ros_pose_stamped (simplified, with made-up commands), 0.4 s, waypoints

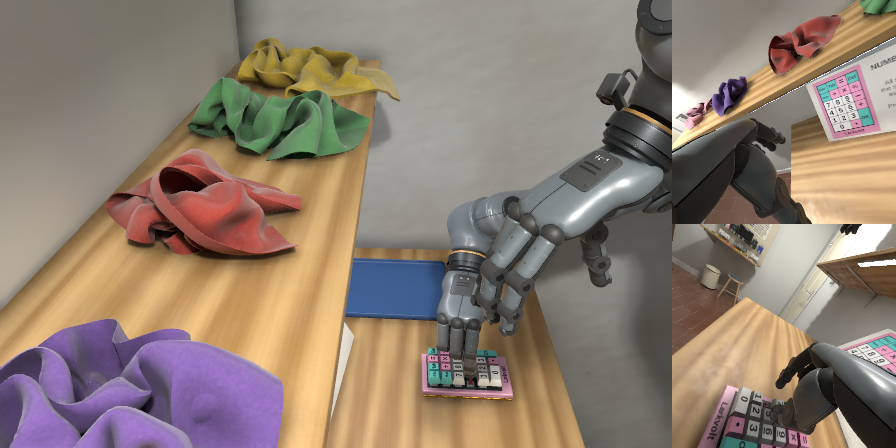R 404 -274 60, 9 19 -98, 64 74 21, 11, tips 16 27 124, 25 65 125, 6 43 74, -13 40 66. L 501 0 391, 0 0 -100, -100 0 0, 96, tips 17 13 122, 29 -106 123, 6 -107 125, -18 -107 121. Camera 826 398 715, -27 -84 -47, -95 32 -3
right_pose: {position: {x: 0.4044, y: -0.2743, z: 0.0605}, orientation: {x: 0.346, y: 0.932, z: 0.107, w: 0.009}}
right_gripper: {position: 0.0108}
right_thumb: {thumb_x: 0.0157, thumb_y: 0.0270, thumb_z: 0.1238}
right_index: {index_x: 0.0251, index_y: 0.0650, index_z: 0.1251}
right_middle: {middle_x: 0.0056, middle_y: 0.0435, middle_z: 0.0742}
right_ring: {ring_x: -0.0131, ring_y: 0.0401, ring_z: 0.0663}
left_pose: {position: {x: 0.5011, y: 0.0004, z: 0.3910}, orientation: {x: 0.707, y: -0.707, z: -0.001, w: 0.000}}
left_gripper: {position: 0.0960}
left_thumb: {thumb_x: 0.0168, thumb_y: 0.0126, thumb_z: 0.1220}
left_index: {index_x: 0.0291, index_y: -0.1060, index_z: 0.1235}
left_middle: {middle_x: 0.0056, middle_y: -0.1069, middle_z: 0.1246}
left_ring: {ring_x: -0.0180, ring_y: -0.1070, ring_z: 0.1210}

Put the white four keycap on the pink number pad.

right_pose: {position: {x: 0.4050, y: -0.3652, z: 0.0711}, orientation: {x: 0.485, y: 0.873, z: 0.056, w: 0.015}}
right_gripper: {position: 0.0101}
right_thumb: {thumb_x: 0.0164, thumb_y: 0.0278, thumb_z: 0.1238}
right_index: {index_x: 0.0250, index_y: 0.0650, index_z: 0.1251}
right_middle: {middle_x: 0.0056, middle_y: 0.0435, middle_z: 0.0747}
right_ring: {ring_x: -0.0132, ring_y: 0.0402, ring_z: 0.0659}
left_pose: {position: {x: 0.4992, y: -0.0010, z: 0.3925}, orientation: {x: 0.707, y: -0.707, z: 0.000, w: 0.000}}
